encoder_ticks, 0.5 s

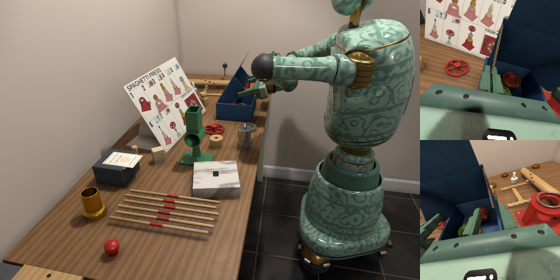R joints 71 29 -83 134 34 -122 123, 516 -66 150, 94 9 -33, 9 -100 -2, 40. L joints 108 19 -121 128 62 -130 172, 533 91 134, 94 9 -32, 10 -99 2, 2. Torso joints 238. Base. Camera 245 1372 659, 28 -82 -50, -95 -31 -3
2859,2382,1104,3571,2434,663,3448,40,3282,2269,677,3507,2756,566,4006,2,238,0,0,2048

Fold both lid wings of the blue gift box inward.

3103,2589,1175,3570,2808,1052,2935,40,3279,2268,675,3504,2754,561,4010,4,238,0,0,2048
